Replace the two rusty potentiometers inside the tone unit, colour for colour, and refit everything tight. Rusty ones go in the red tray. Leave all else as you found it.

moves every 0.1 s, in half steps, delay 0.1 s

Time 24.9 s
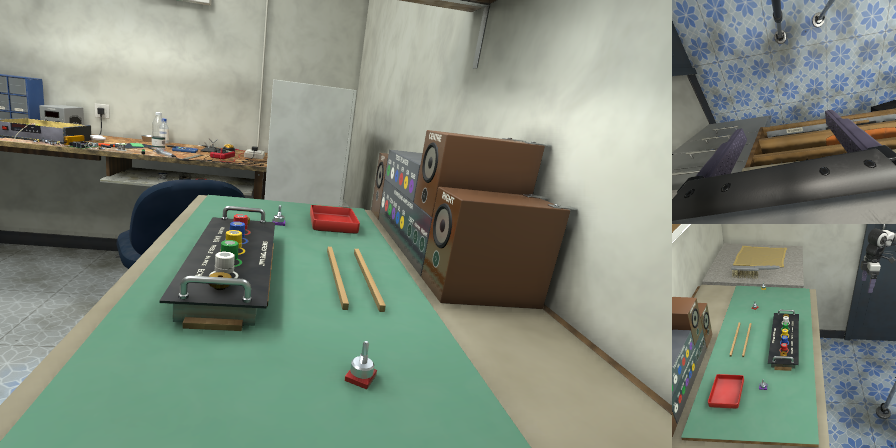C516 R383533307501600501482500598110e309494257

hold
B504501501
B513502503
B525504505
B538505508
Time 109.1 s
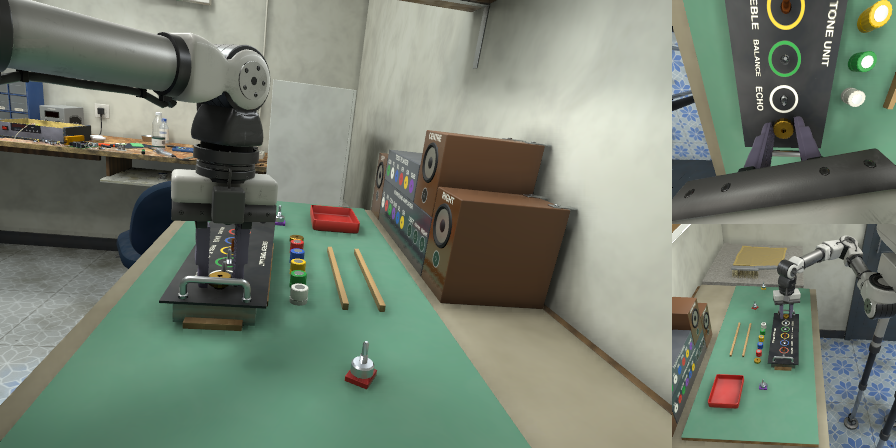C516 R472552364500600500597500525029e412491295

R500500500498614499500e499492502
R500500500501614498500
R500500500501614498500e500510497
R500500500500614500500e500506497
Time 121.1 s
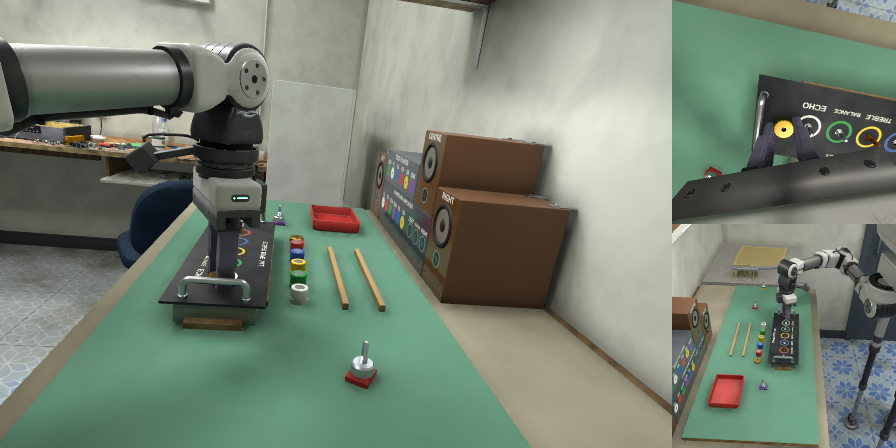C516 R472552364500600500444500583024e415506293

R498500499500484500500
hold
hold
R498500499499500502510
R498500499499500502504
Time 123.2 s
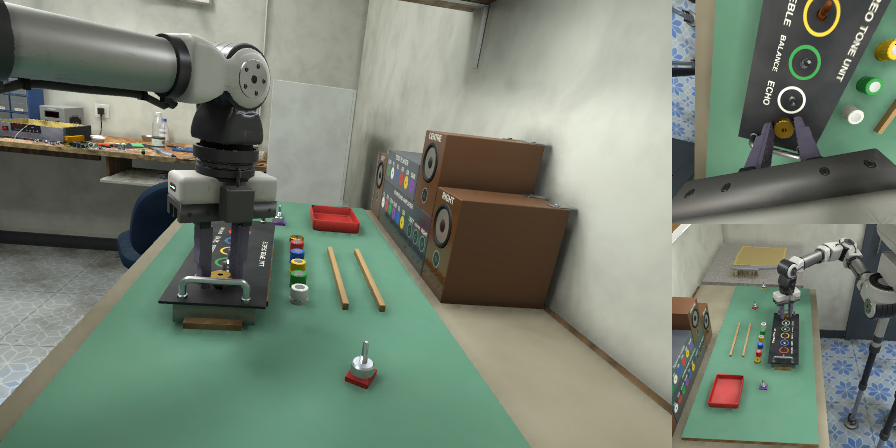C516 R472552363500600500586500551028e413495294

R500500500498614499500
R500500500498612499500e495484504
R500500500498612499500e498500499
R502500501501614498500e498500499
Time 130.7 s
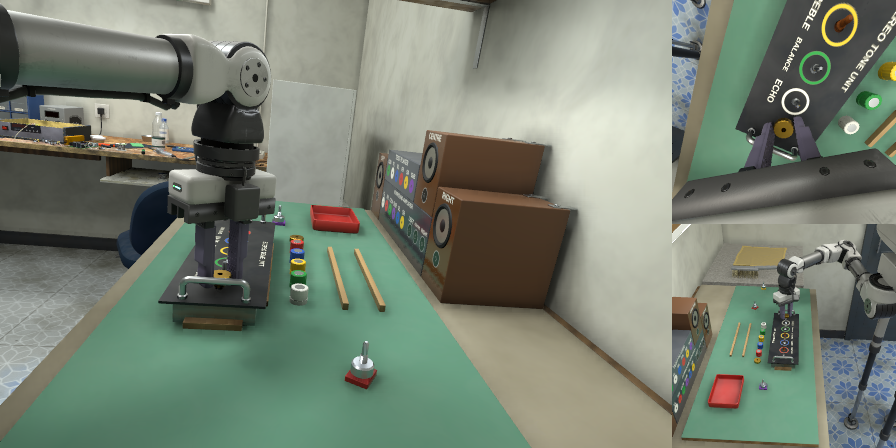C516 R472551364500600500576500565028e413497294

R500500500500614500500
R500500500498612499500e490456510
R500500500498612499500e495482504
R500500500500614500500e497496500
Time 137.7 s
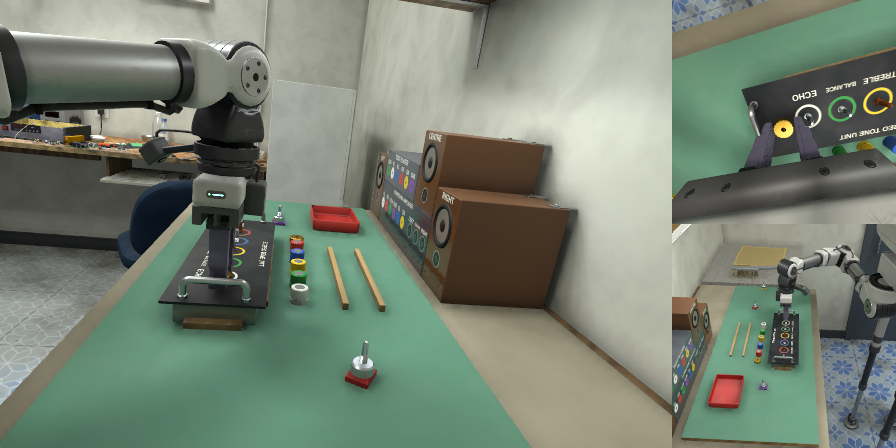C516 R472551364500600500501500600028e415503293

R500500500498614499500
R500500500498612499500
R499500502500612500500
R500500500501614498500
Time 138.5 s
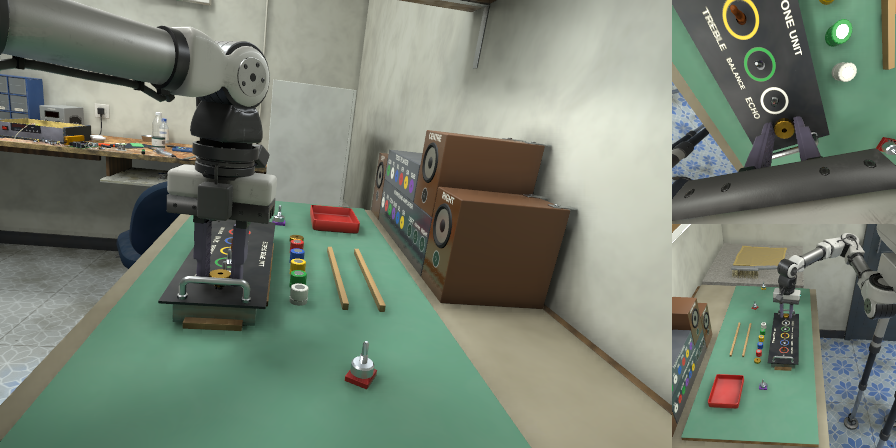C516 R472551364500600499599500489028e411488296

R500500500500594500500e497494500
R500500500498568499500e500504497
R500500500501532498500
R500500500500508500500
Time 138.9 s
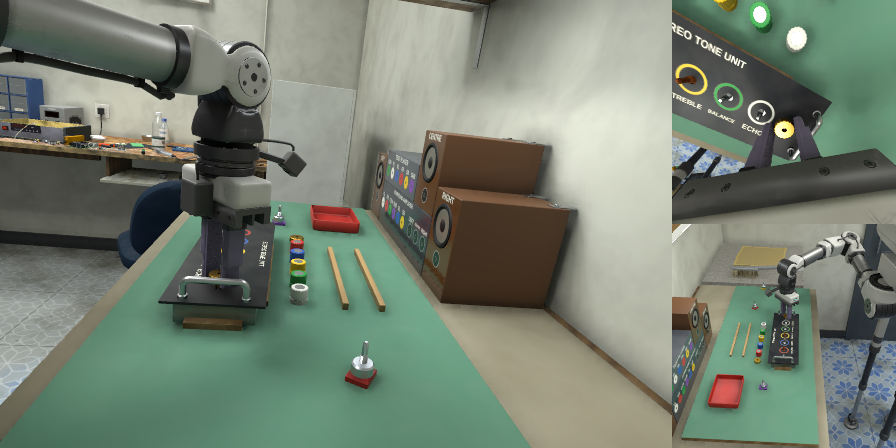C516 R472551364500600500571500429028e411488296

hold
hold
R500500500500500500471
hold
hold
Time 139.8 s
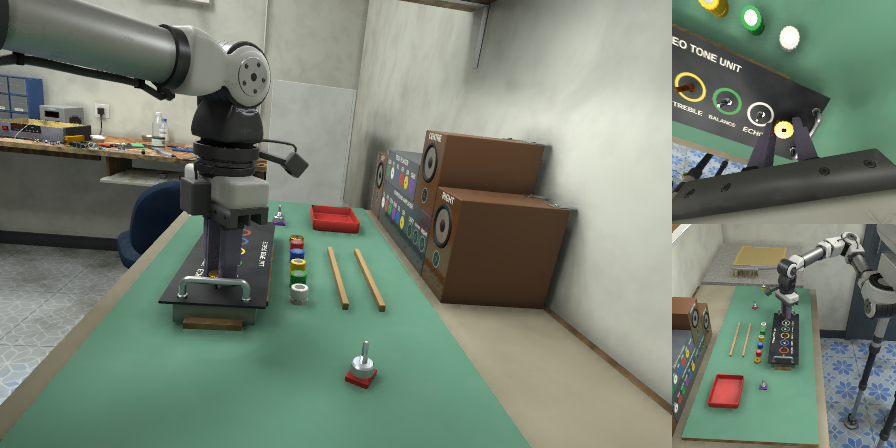C516 R472551364500600500568500427024e411488296

R500500500500448500500
R500500500500420500500
R500500500502400501500
R500500500502390501500
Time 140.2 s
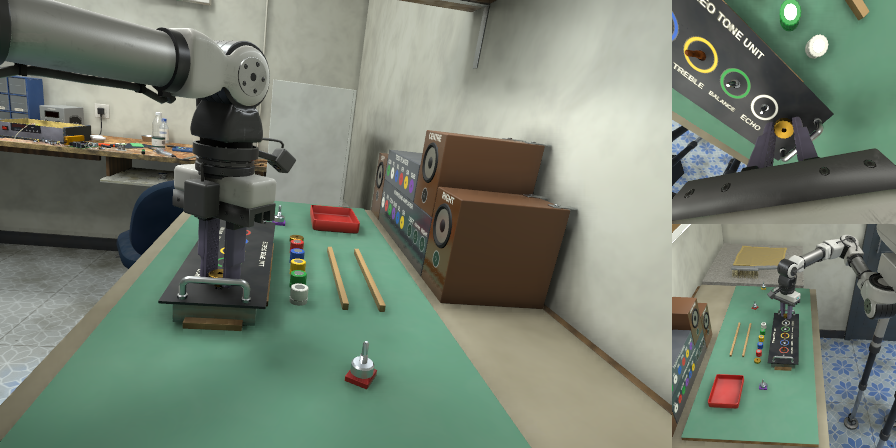C516 R472551364500600500592500462024e412491295

R500500500500388500500
R500500500500388500500
R500500500500386500500
R500500500499386502500
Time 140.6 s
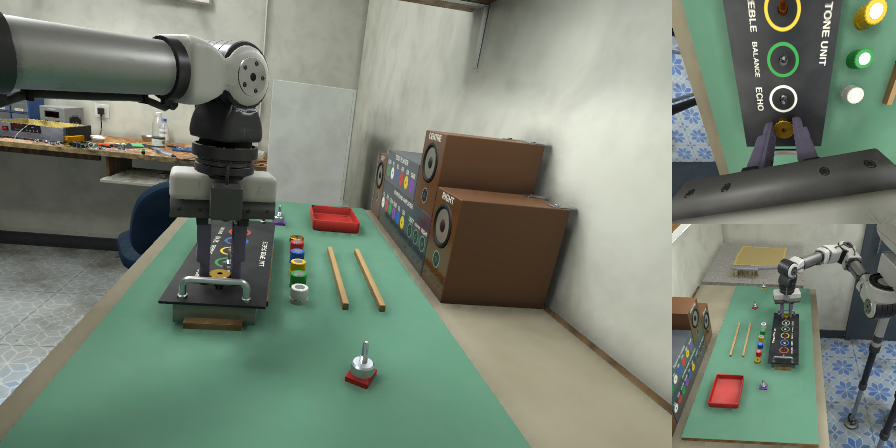C516 R472551363500600500591500542024e414499293

R500500500499386502500
R500500500502386501500
R500500500502386501500e501512498
R500500500500388500500e497488500
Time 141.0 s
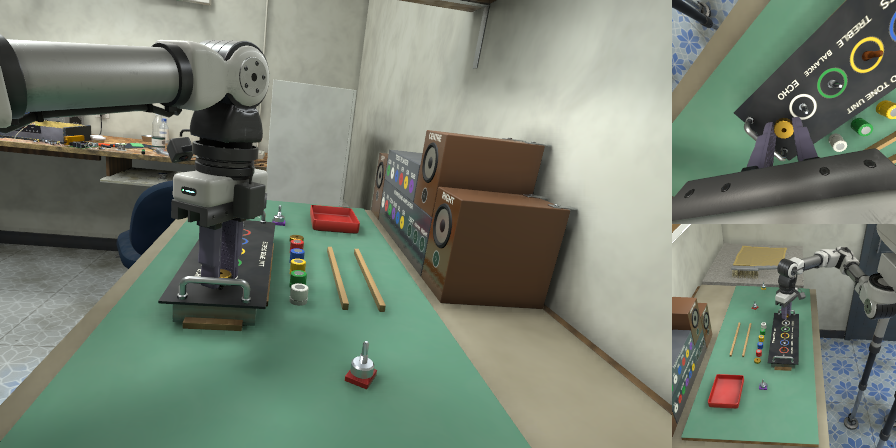C516 R472551364500600500529500596024e415506293

R500500500500388500500
R500500500499394502500
R500500500499404502500
R500498500500432500500
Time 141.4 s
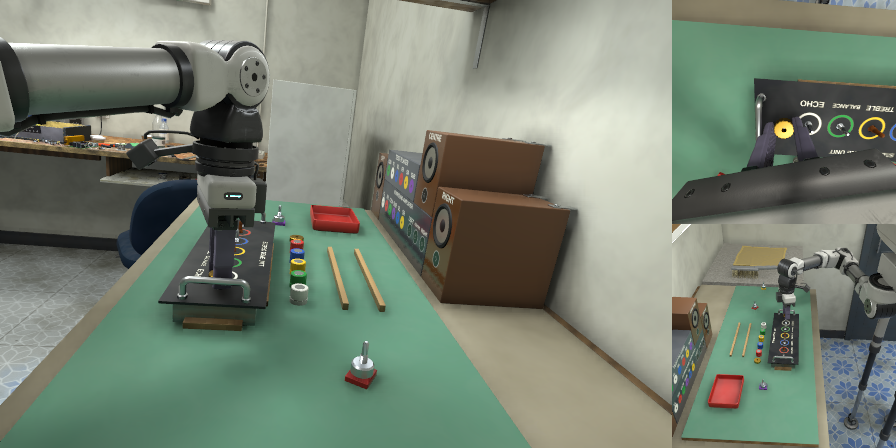C516 R472551364500600500453500588024e416507293

R500494500500468500500
R500492500
R500490500
R500492500500500500500
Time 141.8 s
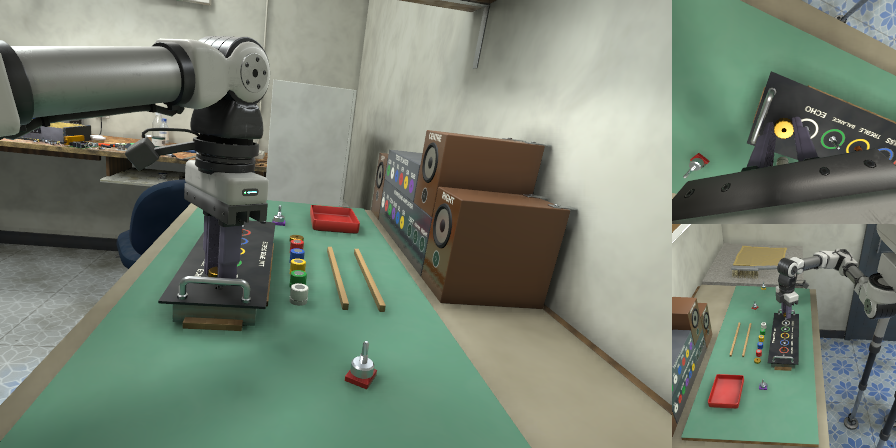C516 R472550363500600500434500575024e416508293

R500494500
hold
hold
hold
R500490500
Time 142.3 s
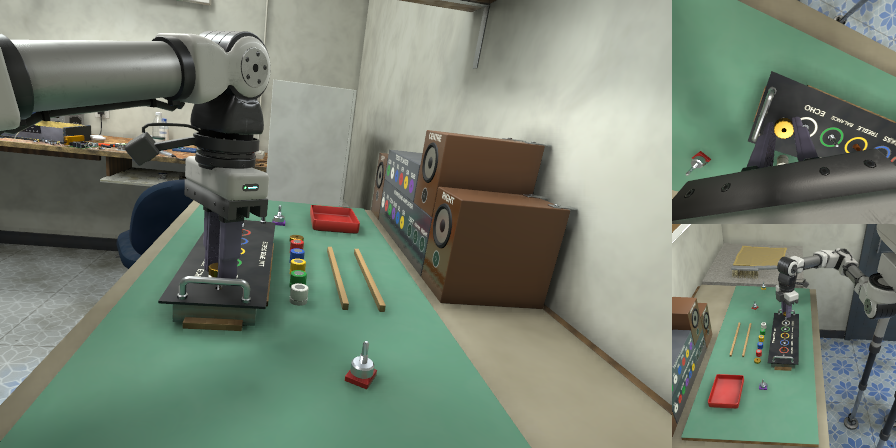C516 R472549363500600500434500575024e416508293

R500482500
R500478500
R504482501
R520484500500508500500
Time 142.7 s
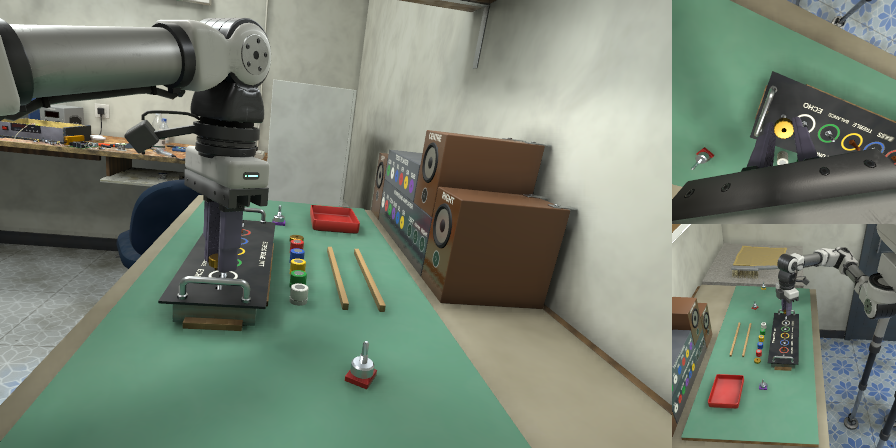C516 R472546363500600500434500575024e417506294

R540490500500516500500
R563502500500518500500
R577514501501518498500
R577532501501518498500
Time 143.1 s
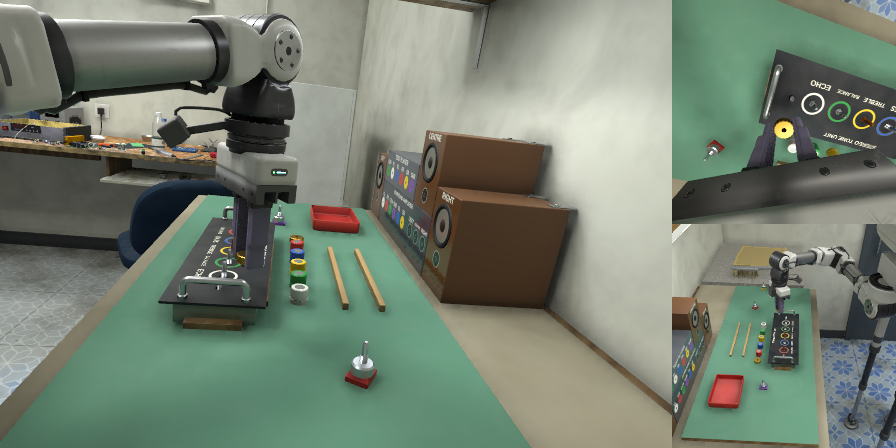C516 R482545364499600500442500582024e421504296

R570546500498518499500
R553552500498518499500
R534550501500518497500
R516540499501512498500
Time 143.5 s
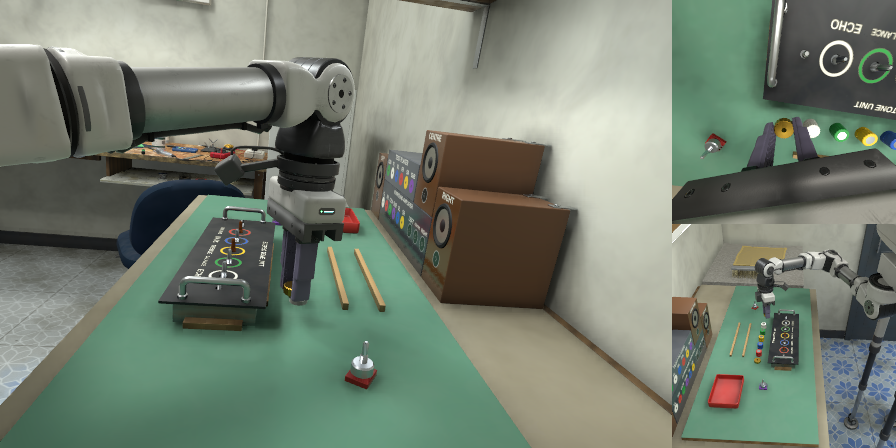C516 R495554364500600500454500589024e430507301

R506528499
R501518498
R500510500
hold
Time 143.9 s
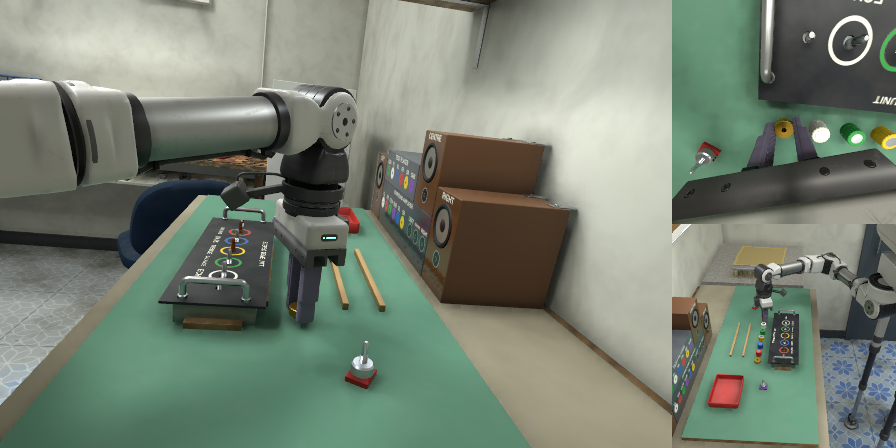C516 R497560364500600500457500590024e430511302

hold
hold
R500500500500500500511
hold
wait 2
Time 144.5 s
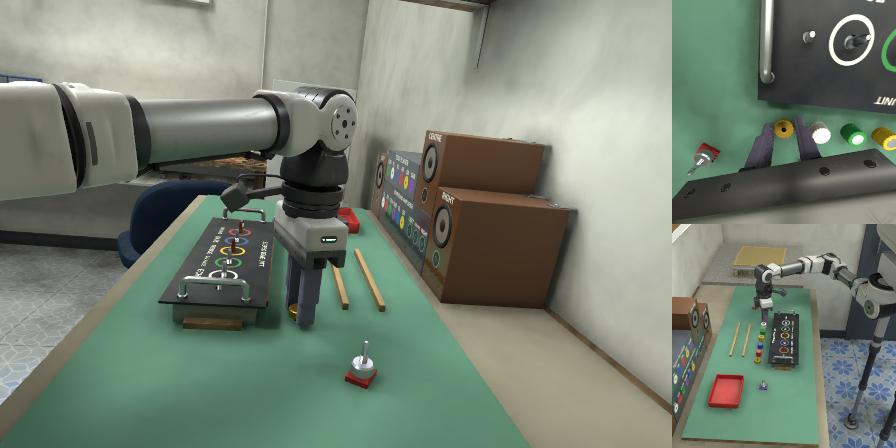C516 R497560364500600500457500590035e430511301

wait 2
R500492500
R499474502
R482460497502504501500
R457454487504514501500
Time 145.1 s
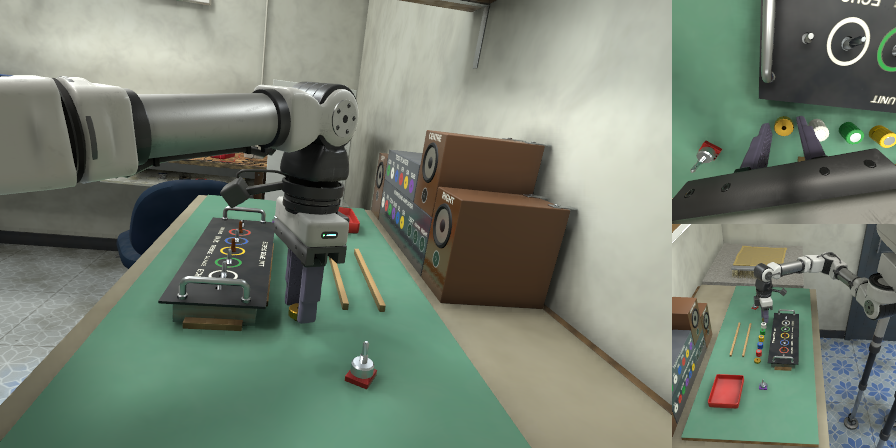C516 R497558364500600500457500590035e430510302

R430456480504520501500
R411458475506522502500
R405464473508522503500
R406470474508522503500
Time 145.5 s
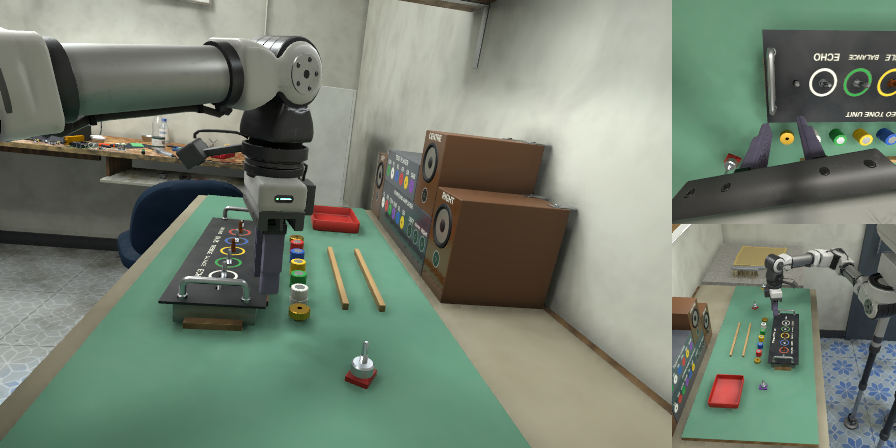C516 R483548360500600504469497595035e419506295

R420480480506522502500e423494469
R439490484503522502500
R461496488500518503500
hold
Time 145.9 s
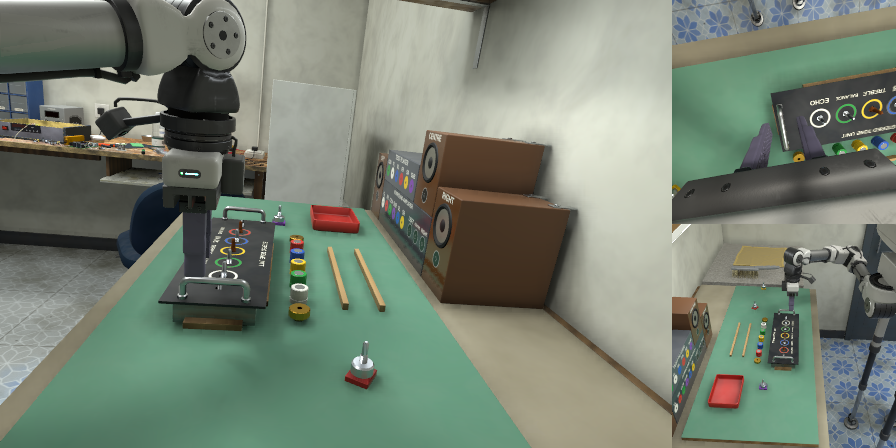C516 R467543355500600508485492599035e403505288

hold
hold
hold
hold
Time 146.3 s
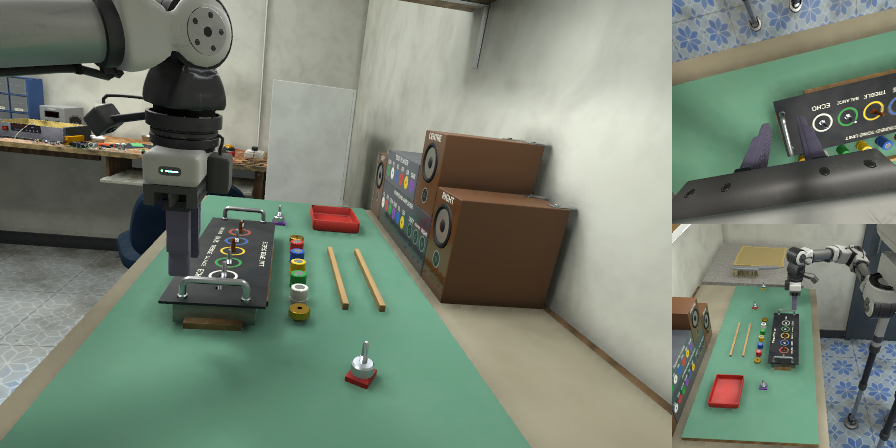C516 R465543355499600508488492599035e402505288

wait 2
R500516497502502501500
R500534497
R501540498
R500536500
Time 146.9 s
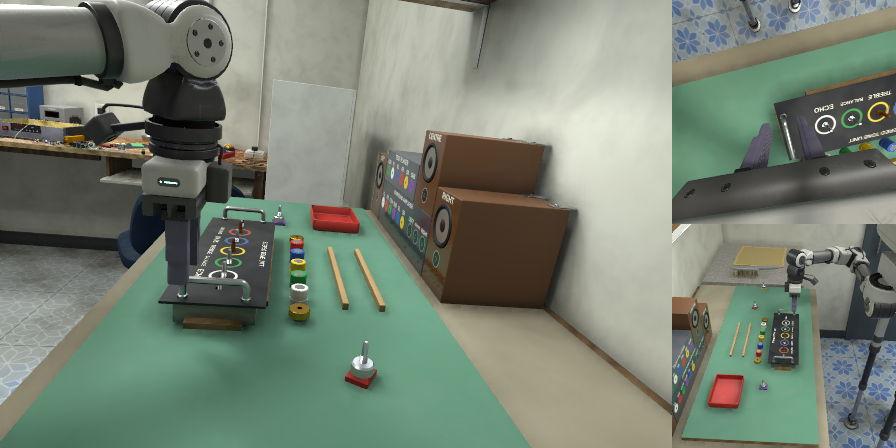C516 R465547354499600508489492599035e401507287

R500526500500502500500
R500518500
R500512500
R500508500
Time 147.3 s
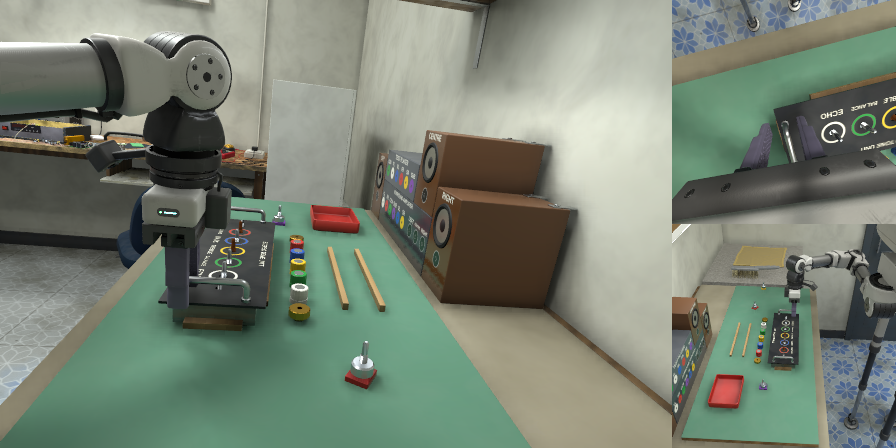C516 R465553354499600508490491599035e401510287

hold
hold
R500500500500500500465
hold
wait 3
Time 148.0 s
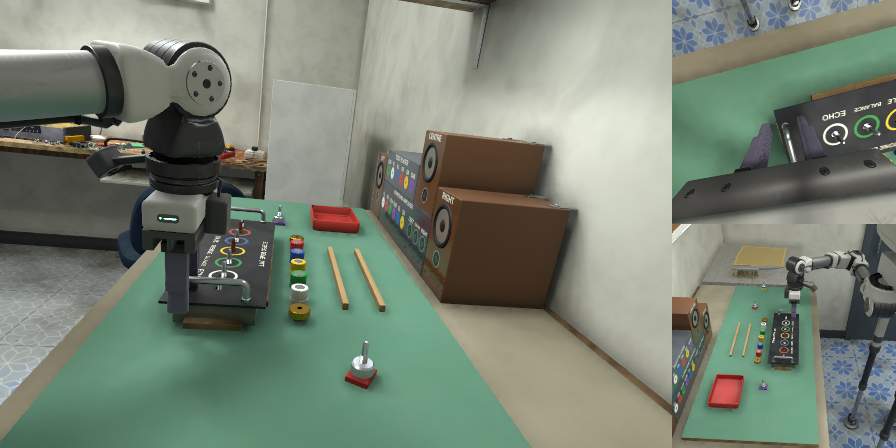C516 R465554354499600508490491599034e401511287

hold
hold
hold
R500502500503500500500
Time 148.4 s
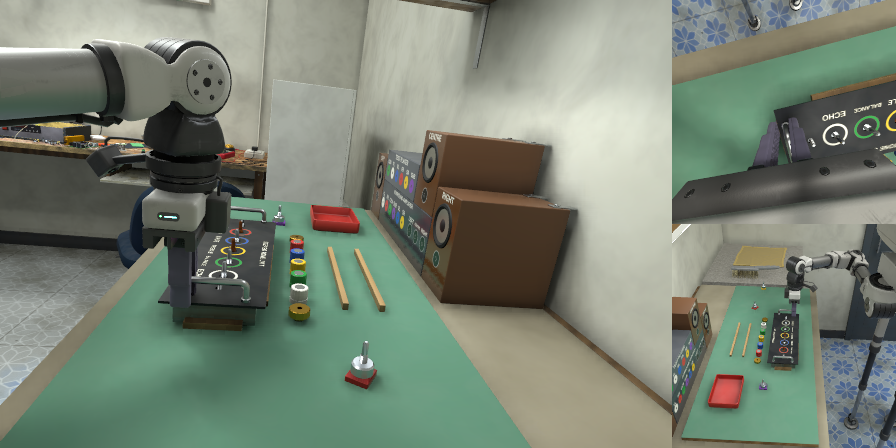C516 R465553354499600507490493599015e401510287

R500498500
R500494500
R500486500
R500478500
R500472500
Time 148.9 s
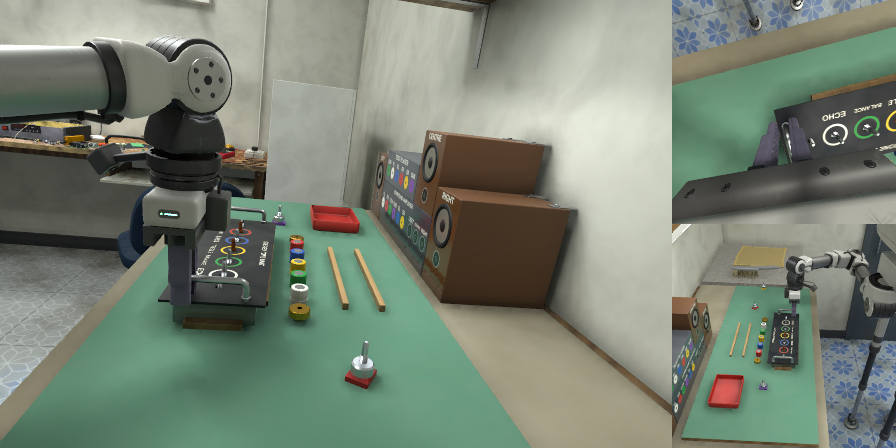C516 R465553354499600506490493599015e401509287

R500470500
R502476501
R502482501
R500488500
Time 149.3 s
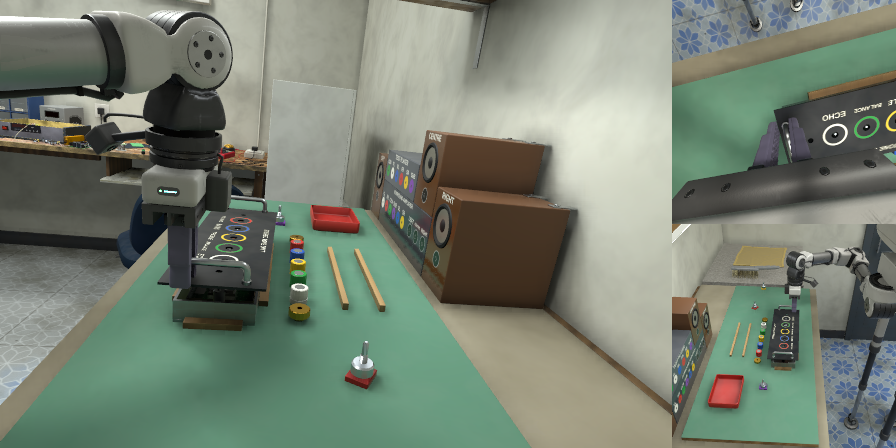C516 R465547354499600507490493599015e401507288

hold
R499498502506500499500
hold
R502498501506500499500
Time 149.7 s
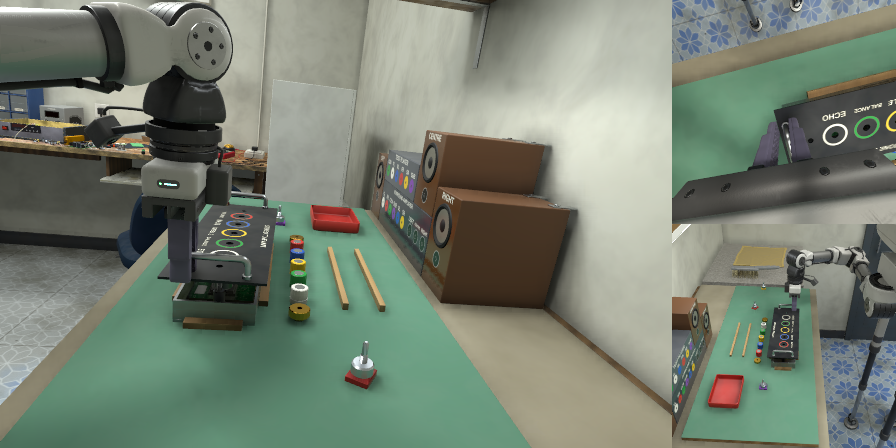C516 R465546354499600507490493599015e401506288

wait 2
R499498502
hold
R499498502506500499500
hold
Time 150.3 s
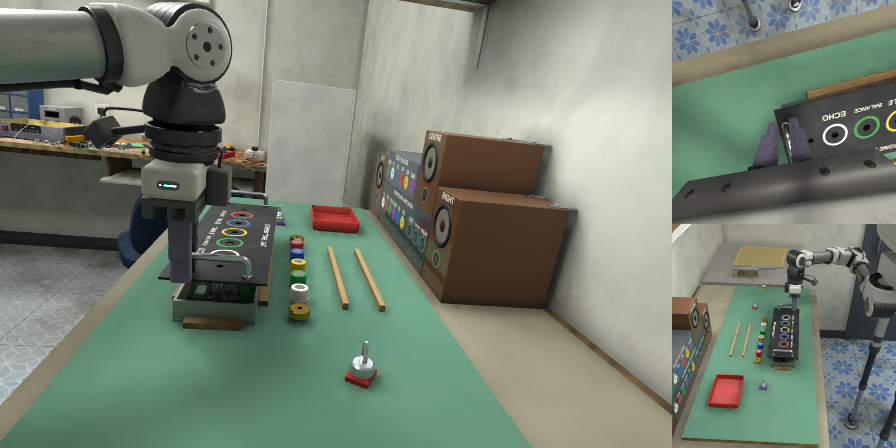C516 R465546354499600508490492599015e401507287

R502496501
R513494502
R528494503503498500500
R551494506
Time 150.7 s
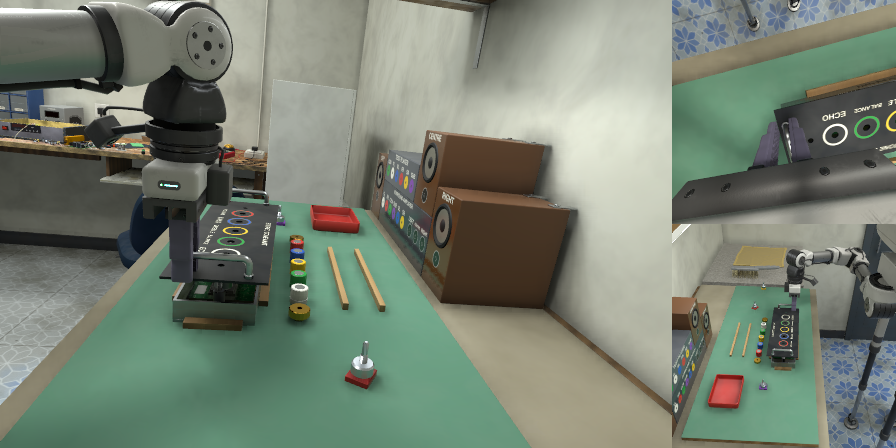C516 R466546354499600509490491599015e402507288

R574494508503498500500
R592496512
R600498513
R603502513
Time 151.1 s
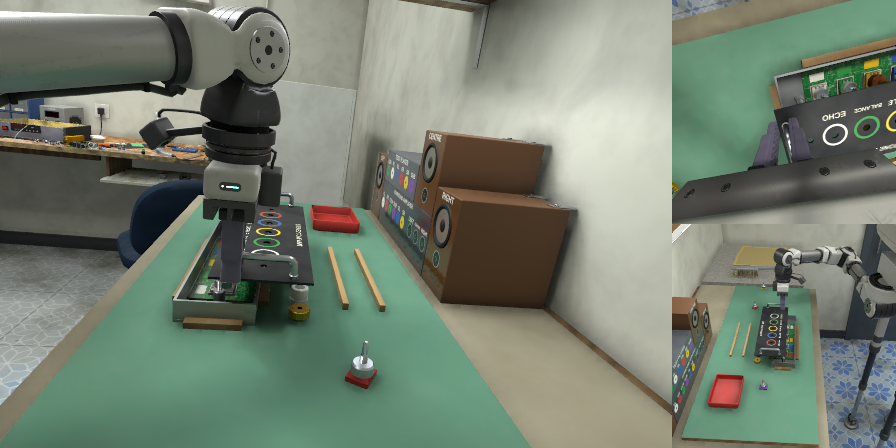C516 R480545356498600508489492599015e414505292

R603508513
R593514513
R580520510
R561526509
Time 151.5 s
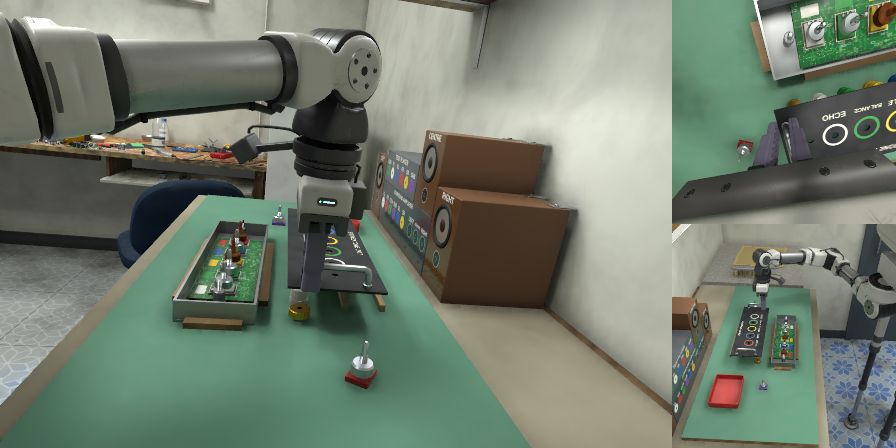C516 R501548359498600508489492599015e429505301

R544532505
R520530503
R506526502
R499520502
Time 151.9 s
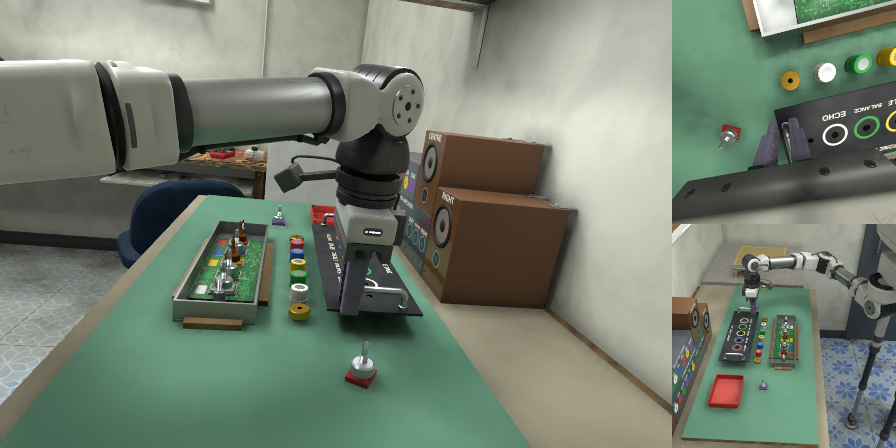C516 R511554360499600507489492599015e436508306

R500514500
R500508500
R499504502
hold
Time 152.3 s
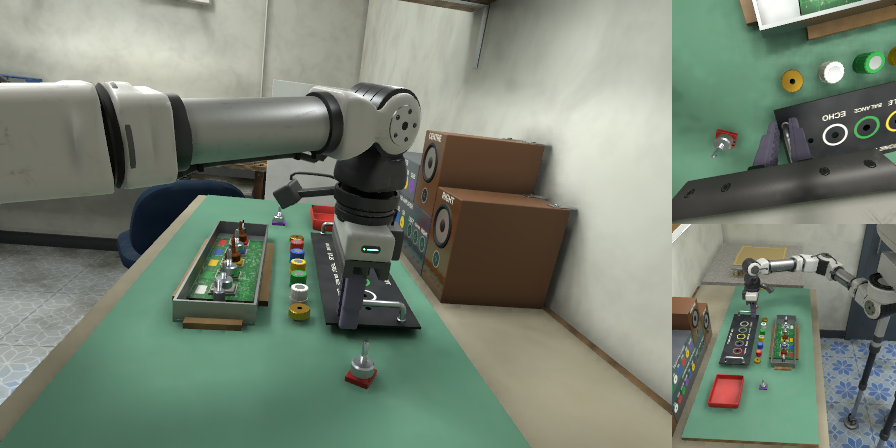C516 R511558360499600508489492599015e435510306

hold
hold
R500500500500500500520
hold
hold
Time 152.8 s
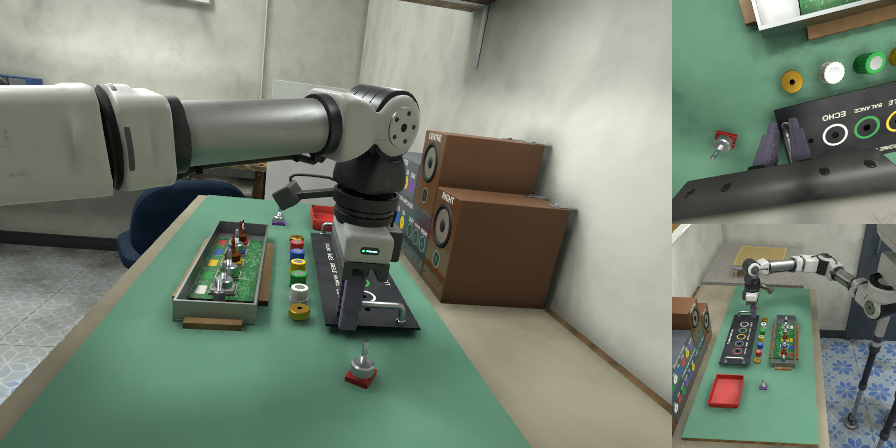C516 R511558360499600507489493599015e435510306

hold
R500502500
hold
R500496500
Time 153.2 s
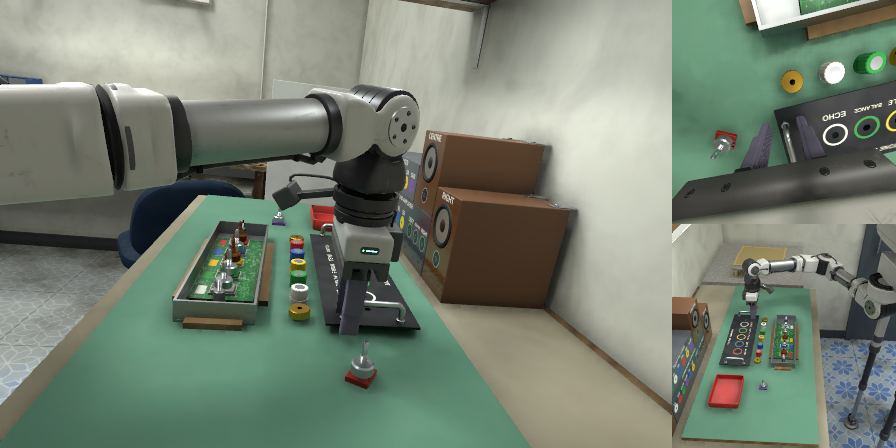C516 R511558360499600507489493599035e435510306

R500486500
R500470500
R499456502
R484456515497500500500
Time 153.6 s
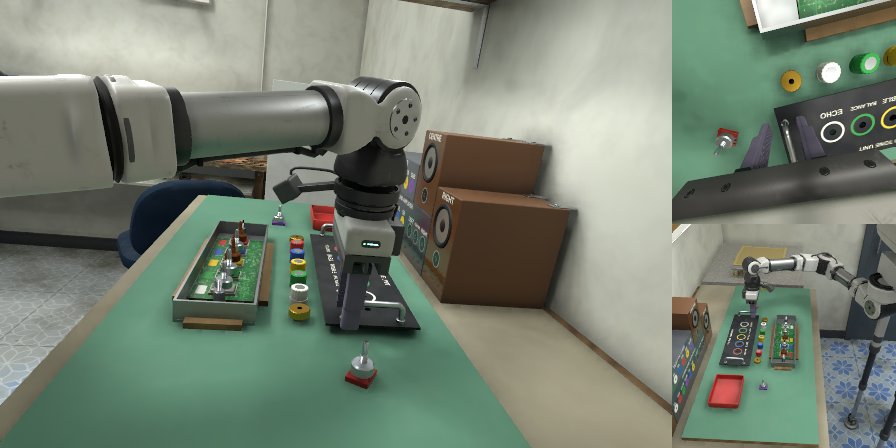C516 R511555360499600508489492599035e435509306

R455468539494500501500
R431482558493500500500
R421490565494500498500
R417494567493500500500
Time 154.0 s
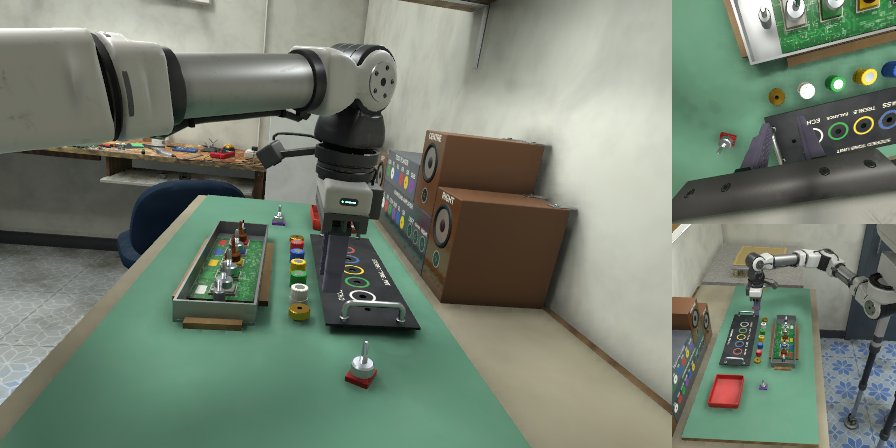C516 R503548367499600504489496599035e434504306

R417496567493500500500
R417496570
R416498572499500502500
R421500568
